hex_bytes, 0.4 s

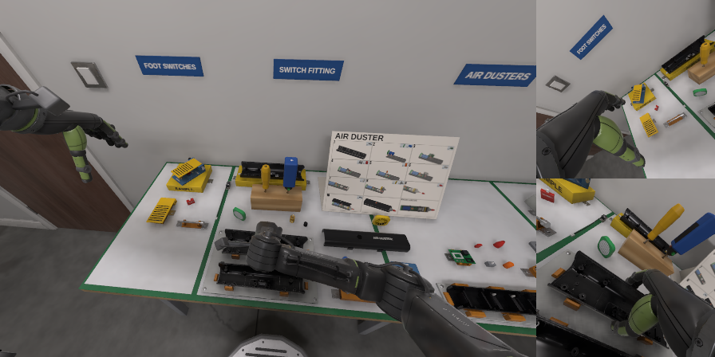R -17 604 305, -3 100 3, 11 -3 99, 65, tips 15 8 124, 24 88 125, 6 86 125, -10 43 56, -22 42 51. L -360 280 346, 0 100 0, -7 0 -100, 96, tips 15 12 123, 21 -106 124, 4 -106 125, -13 -107 122, -28 -104 102. Base. Camera 636, 0 70 71, 100 0 0

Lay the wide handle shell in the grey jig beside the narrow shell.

8008008008008008001D57F369380B8008ED8038018EF80C8027F081E800800800800800800800800800000800800800800800800800800800800800800800800800800800800
